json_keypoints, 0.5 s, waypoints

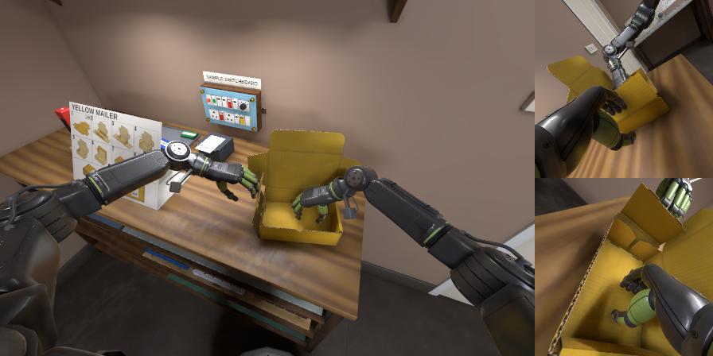R 531 -34 18, 1 1 -100, 8 100 1, 47, tips 16 16 125, 21 78 126, 4 78 125, -13 78 121, -27 80 109. L 508 174 103, 7 -40 -92, -12 91 -40, 47, tips 14 -16 124, 21 -78 125, 4 -79 125, -12 -79 122, -28 -81 109. Base. Head 12 43. Camera 102 18 587, 71 14 -69, 20 -98 0
{"right": {"points": [529.1, -35.1, 137.7, 528.0, -67.8, 17.4, 533.5, -0.6, 18.0], "thumb": [15.6, 15.6, 124.5], "index": [21.5, 78.0, 125.8], "middle": [4.0, 78.1, 125.0], "ring": [-12.6, 78.4, 121.3], "little": [-26.9, 80.2, 109.3]}, "left": {"points": [499.7, 222.2, 212.8, 503.5, 204.9, 89.4, 511.9, 143.9, 116.5], "thumb": [14.5, -16.0, 124.0], "index": [20.7, -77.8, 125.3], "middle": [3.8, -78.7, 125.2], "ring": [-12.2, -79.4, 121.8], "little": [-27.8, -81.1, 109.5]}, "base": [0.0, 0.0, 0.000], "head": [0.202, 0.759]}

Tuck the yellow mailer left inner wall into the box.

{"right": {"points": [527.4, -38.1, 124.5, 525.8, -70.0, 4.1, 531.1, -3.1, 5.0], "thumb": [13.9, 16.8, 125.1], "index": [21.5, 79.0, 125.9], "middle": [4.0, 78.3, 125.0], "little": [-27.0, 80.3, 109.3]}, "left": {"points": [504.6, 183.6, 182.6, 511.4, 146.1, 63.7, 519.0, 89.3, 102.1], "thumb": [14.6, -15.2, 124.0], "index": [20.6, -78.1, 125.3], "middle": [3.7, -79.6, 125.5], "ring": [-12.2, -79.3, 121.8], "little": [-27.6, -81.3, 108.8]}}
